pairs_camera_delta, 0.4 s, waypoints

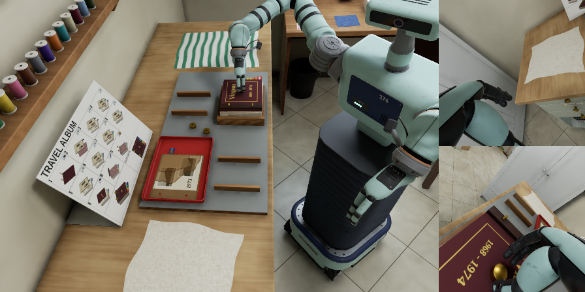R 89 -237 1246, 9 68 73, -14 73 -67, 30, tips 12 17 105, 20 60 106, 5 60 106. L 309 123 651, 8 66 75, 82 -47 32, 81, tips 13 10 103, 18 -89 104, 3 -90 105. Base. Camera 1798, -8 -66 -75

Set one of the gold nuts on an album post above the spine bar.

R: position x=-35 y=+11 z=-42 rotation rx=-1.8 ry=-16.1 rz=-17.4 grip=+8 thumb thumb_x=+1 thumb_y=-3 thumb_z=+0 index index_x=+0 index_y=+4 index_z=+0 middle middle_x=+0 middle_y=+4 middle_z=+0 | L: position x=+0 y=+0 z=+0 rotation rx=+0.0 ry=-0.1 rz=+0.1
